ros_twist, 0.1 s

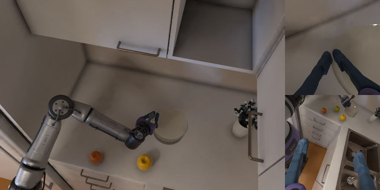R 380 -77 359, -4 81 -59, 98 14 12, 100. L 447 730 82, 24 87 -43, 97 -26 2, 4. Camera 532 137 1136, -13 54 -83, 97 24 0

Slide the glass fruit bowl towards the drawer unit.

right_twist: {linear: {x: 0.000, y: 0.000, z: 0.000}, angular: {x: 0.00, y: 0.00, z: 0.00}}
right_gripper: {position: 0.100}
left_twist: {linear: {x: -0.005, y: -0.004, z: -0.001}, angular: {x: 0.00, y: 0.00, z: 0.00}}
left_gripper: {position: 0.000}
